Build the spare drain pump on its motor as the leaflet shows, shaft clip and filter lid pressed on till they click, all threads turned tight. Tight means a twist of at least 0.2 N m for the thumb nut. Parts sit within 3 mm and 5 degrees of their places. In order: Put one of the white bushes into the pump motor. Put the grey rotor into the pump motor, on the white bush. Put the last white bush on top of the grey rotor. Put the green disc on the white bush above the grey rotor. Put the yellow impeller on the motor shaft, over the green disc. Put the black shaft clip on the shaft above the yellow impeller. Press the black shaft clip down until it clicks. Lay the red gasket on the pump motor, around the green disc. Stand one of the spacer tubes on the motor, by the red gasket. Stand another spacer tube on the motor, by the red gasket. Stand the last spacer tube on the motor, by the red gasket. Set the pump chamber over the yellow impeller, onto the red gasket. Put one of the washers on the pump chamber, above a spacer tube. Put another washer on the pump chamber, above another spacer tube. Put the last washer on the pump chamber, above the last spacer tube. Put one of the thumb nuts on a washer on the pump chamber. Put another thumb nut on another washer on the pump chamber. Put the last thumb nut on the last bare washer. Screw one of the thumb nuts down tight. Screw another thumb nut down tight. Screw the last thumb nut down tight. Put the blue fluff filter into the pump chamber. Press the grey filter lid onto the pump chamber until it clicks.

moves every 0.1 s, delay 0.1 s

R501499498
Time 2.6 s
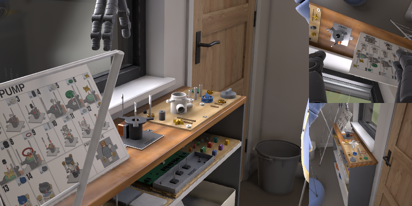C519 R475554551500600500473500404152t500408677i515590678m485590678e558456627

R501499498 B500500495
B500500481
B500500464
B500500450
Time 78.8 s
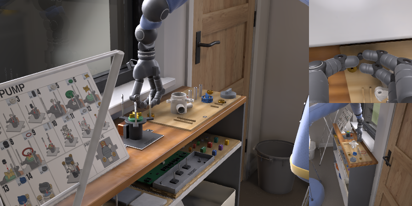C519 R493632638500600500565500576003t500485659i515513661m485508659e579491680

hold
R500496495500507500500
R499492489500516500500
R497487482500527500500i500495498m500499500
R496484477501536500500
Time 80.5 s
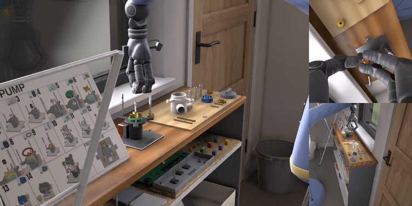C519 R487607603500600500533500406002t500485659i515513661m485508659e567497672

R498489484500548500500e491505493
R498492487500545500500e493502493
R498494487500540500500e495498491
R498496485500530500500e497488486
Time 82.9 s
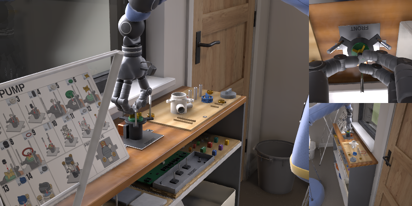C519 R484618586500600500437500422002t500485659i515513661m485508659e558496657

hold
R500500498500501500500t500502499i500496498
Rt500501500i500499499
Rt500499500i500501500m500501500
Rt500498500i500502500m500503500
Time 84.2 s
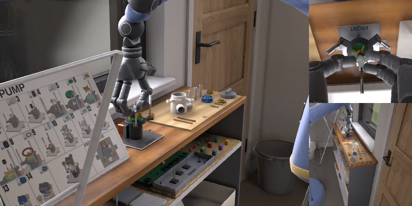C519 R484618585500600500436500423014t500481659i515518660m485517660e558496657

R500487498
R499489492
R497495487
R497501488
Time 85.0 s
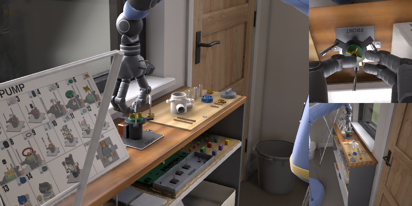C519 R483616582500600500436500423013t500482657i515517660m485517660e556495654

R500508498
hold
Rt500499504
hold
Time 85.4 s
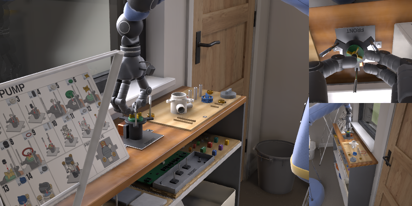C519 R483617582501600501436501423013t500482656i515517660m485517660e556495654

Rt500498505
hold
Rt500498506
hold
R500501498t500498506
R500496499
R501494504t500497505
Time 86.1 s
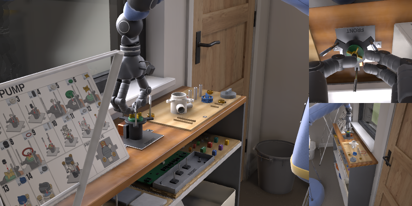C519 R483616582501600501436501423013t500482658i515517660m485517660e556495653

R503496510t500497503
R504500509t500498501
R503505505
R501508501t500501497
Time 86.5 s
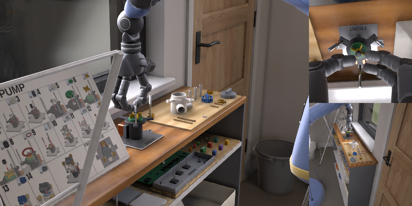C519 R484615585500600500436500423015t500479663i515517660m485517660e558495657

R500509499t500502496
hold
R501501498
hold
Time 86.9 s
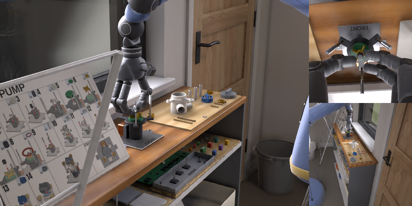C519 R484619586500600500436500423014t500481659i515517660m485517660e558497658

hold
Rt500504500i500496500m500496500
Rt500505500i500495500m500495500
Ri500495500m500495500
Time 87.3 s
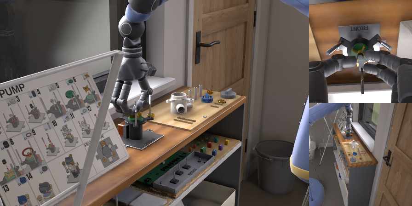C519 R484618586500600500436500423012t500482659i515517660m485517660e558497658

Rt500501500i500495500m500495500
Rt500498500i500500499m500495500
Ri500501499m500495500
Rt500502499i500498499m500500499
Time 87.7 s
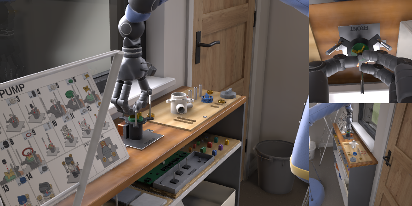C519 R484618585500600500436500423005t500484659i515513661m485510660e558497658

Rt500504498i500496499m500500499
hold
R500498499i500496499
R500497499t500503499
R500496499i500496498
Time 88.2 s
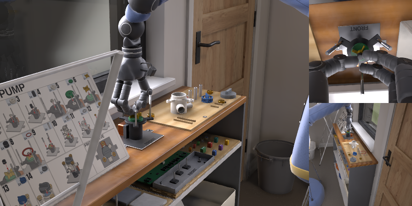C519 R484618586500600500436500423003t500485658i515513660m485509659e558497658

R500496499i500495498m500499500
R500496498
R501496498
hold
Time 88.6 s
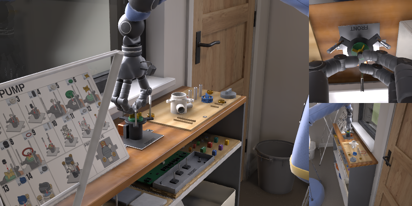C519 R484617586500600500436500423003t500485659i515512661m485508659e558496658

Rt500504498i500495497m500499500
R500498499
hold
Rt500503499i500496498
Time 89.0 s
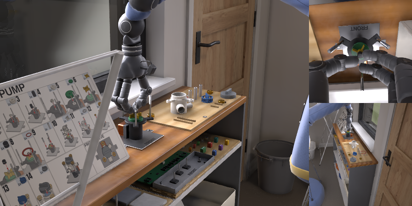C519 R484617586500600500436500423002t500485659i515512661m485508659e558496658

Rt500501499i500499499
Rt500499500i500501500m500501500
Rt500497500i500502500m500503500
Rt500496500i500504500m500504500
Rt500495500i500506500m500510501
Rt500497499i500505499
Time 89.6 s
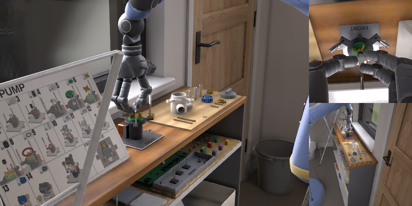C519 R484617586500600500436500423006t500483659i515514661m485510659e558496658

Ri500503499
hold
hold
hold
R501496498
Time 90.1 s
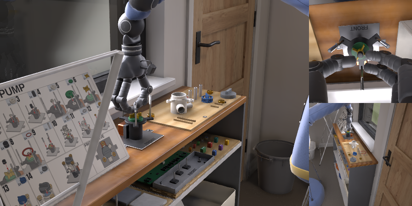C519 R484617586500600500436500423016t500480658i515519660m485518660e558496658

R501493498
R500489499e502493497
R500486499
R500480498
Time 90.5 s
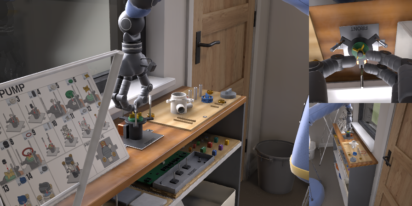C519 R484614586500600500436500423016t500480658i515519660m485518660e559494657

R500477498
R500478499
R501484499
R500491499
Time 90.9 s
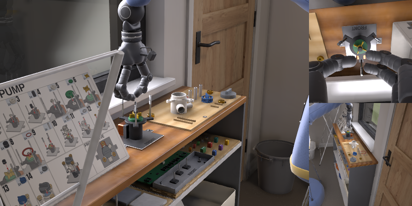C519 R484606585500600500436500423016t500480658i515519660m485518660e562489656

hold
hold
hold
Rm500501500
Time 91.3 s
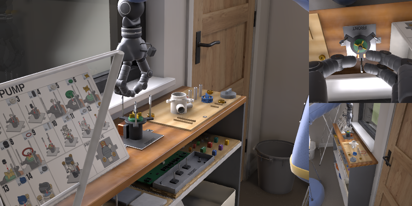C519 R484604586500600500436500423016t500480658i515519660m485518660e562488656

Rt500491508i500508507m500509507
Rt500471519i500530518m500531518
Rt500448520i500548519m500549519
Rt500443510i500555510m500555510
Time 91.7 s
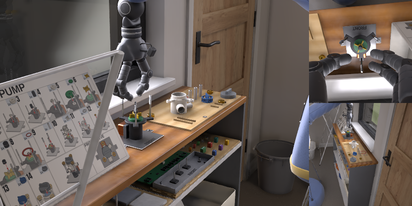C519 R484604586500600500436500423054t500461673i515538674m485538674e562488656

Rt500459500
Rt500478496i500521498m500521498
Ri500511497m500511497
Ri500507498
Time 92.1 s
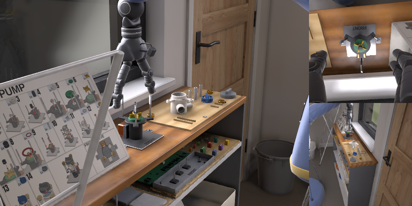C519 R484604586500600500436500423152t500410678i515586679m485586679e562488656

R501497499t500503499i500498499m500498499
R501489499t500511500i500488500m500488500
R502480501t500511500m500488500e507489498
R506473511t500510500i500489500m500489500e515484504
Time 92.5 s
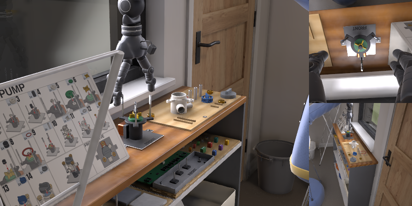C519 R484601586500600500436500423142t500416677i515580679m485581679e563487656

R511471523500499500500t500508499i500489499m500489499
R516483535500497500500i500489500m500489500
R520498545500494500500t500506500i500489500m500488500e526497531
R523510552500493499500t500507500i500488500m500488500e528502536
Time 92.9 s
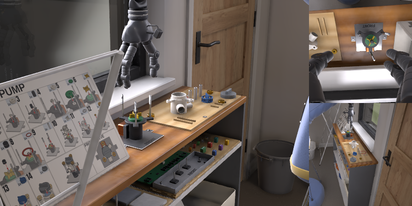C519 R489593598499600500439500421118t500426677i515567678m485567678e572481662

R525513554500494499500t500508500i500488500m500488500e529506538
R525514554501495500500t500509500i500488500m500488500e530508538
R526515555501495500500t500509500i500488500m500488500e532508537
R526514555500494499500t500509500i500488500m500488500e532508534
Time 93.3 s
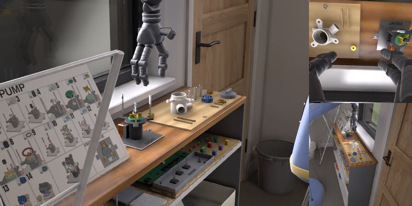C519 R499599622499600500446500416094t500436677i515553678m485552678e585483679

R525514555501494499500t500509500i500488500m500488500e533509533
R525514556501495500500t500510500i500495500m500495500e534510531
R526515555501495500500t500510500i500495500m500495500e534511530
R526514556501495500500t500511500i500496500e534511528
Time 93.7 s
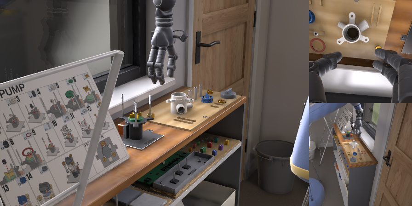C519 R510606647500600500454499411071t500448677i515541678m485541678e600486694

R525514553501494499500t500512500m500497500e533511525
R522513549501493499500t500507499i500493499m500493499e529510520
R519512542501493500500t500502500i500499500m500499500e525509517
R516512534501495500500t500502500e520510514
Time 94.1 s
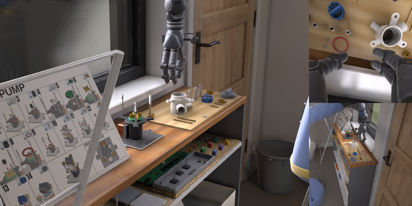C519 R519612670500600500463500407054t500460676i515535678m485536678e615490705

R514515528e515512513
R511520523e509515512
R509524518e505516511
R506524511e501515509
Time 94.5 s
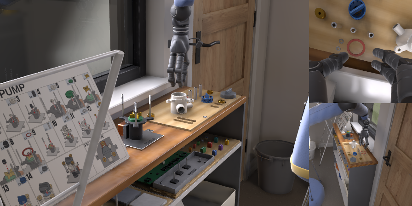C519 R525620682500600500466500406054t500461677i515537678m485537678e622495711

R503518504
R501509500
hold
R500498498
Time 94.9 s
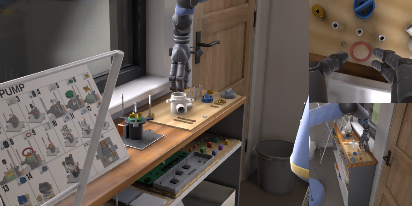C519 R526627684500600500465500406054t500461677i515537678m485537678e622499713

hold
hold
hold
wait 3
R500501498e500508504
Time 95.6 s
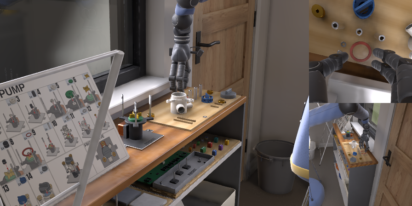C519 R526627684500600500465500406054t500461677i515537678m485537678e622499713

R500505498e498515506
R500509499e498518508
R500511499e498518508
R500509499e499514506
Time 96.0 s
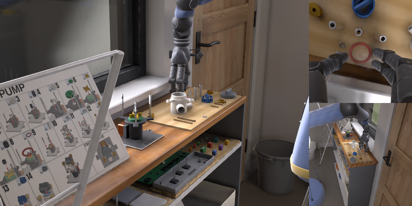C519 R526630684500600500465500406054t500461677i515537678m485537678e621503715

R500507499
R500504499
R500502498
R501501498
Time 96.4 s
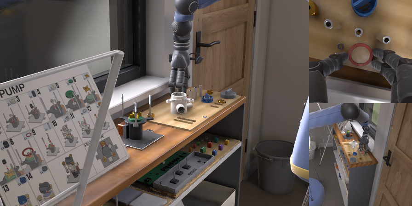C519 R525634684500600500465500406054t500461677i515537678m485537678e621507717

R501500499i500501500
hold
hold
R500499498t500504500i500496500m500496500
R500498498t500505500i500495500m500495500
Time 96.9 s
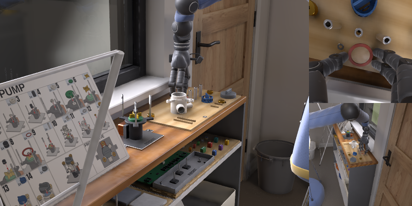C519 R526634684500600500465500406054t500461677i515537678m485538678e621507717

Rt500505500i500495500
Rt500505500i500495500m500495500
Rt500505500i500495500m500495500
Rt500505500i500495500m500495500
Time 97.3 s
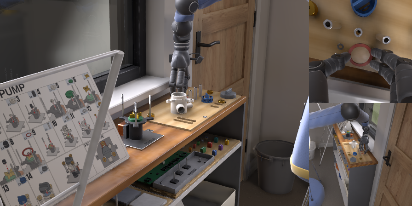C519 R526634684500600500465500406043t500467677i515532678m485532678e621507717

Rt500505500i500495500m500495500
Rt500505500i500501500m500495500
Rt500502500i500499500m500499500
R501498499t500504498i500497499m500497499
R500497499
